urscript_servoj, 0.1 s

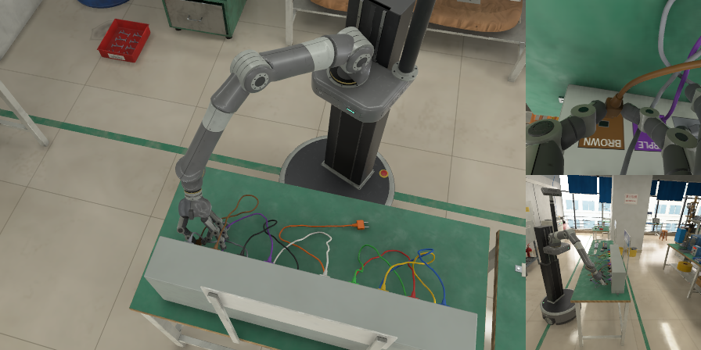R joints 21 66 6 76 -117 -35 -4, 796 -95 870, 44 36 -82, -60 80 2, 16, tips 0 -20 175, 30 94 176, 0 19 177, -30 94 176. Torso joints 878. Base. Camera 1091 554 2471, -35 -35 -87, -64 77 -5
servoj([0.3714, 1.1597, 0.1015, 1.3210, -2.0444, -0.6042, -0.0636])
rq_move(227)
set_thumb([0.000, -0.020, 0.175])
set_index([0.030, 0.094, 0.176])
set_middle([0.000, 0.019, 0.177])
set_ring([-0.030, 0.094, 0.176])
set_torso([0.878])
set_base([0.000, 0.000, 0.0000])

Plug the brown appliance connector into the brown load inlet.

servoj([0.3273, 1.1892, 0.0742, 1.2476, -2.0513, -0.6272, 0.0080])
rq_move(253)
set_thumb([0.000, -0.003, 0.168])
set_middle([0.000, -0.006, 0.166])
set_ring([-0.030, 0.095, 0.176])
